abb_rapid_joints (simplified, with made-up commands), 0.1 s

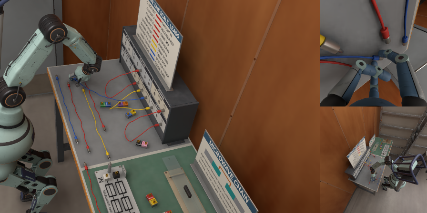R joints -14 21 116 42 52 -136, 324 230 11, -28 50 -82, -38 72 57, 31, tips 0 28 103, 18 10 147, -17 12 146. Torso joints 218. Base. Camera -18 -1400 1418, 36 64 -68, 92 -36 16
MoveAbsJ [-13.9,20.6,116.5,41.5,51.7,-135.7], v10, fine, tool0;
g_MoveTo 30.7;
Set_thumb [0.0,28.4,102.5];
Set_index [18.5,10.4,146.5];
Set_middle [-16.8,11.8,146.2];
Set_torso [217.7];
Set_base [0.0,0.0,0.0];

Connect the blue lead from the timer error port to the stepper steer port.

g_MoveTo 28.0;
Set_thumb [0.0,28.3,102.1];
Set_index [14.5,8.0,146.5];
Set_middle [-13.6,7.7,146.7];
Set_base [-0.1,0.0,0.0];
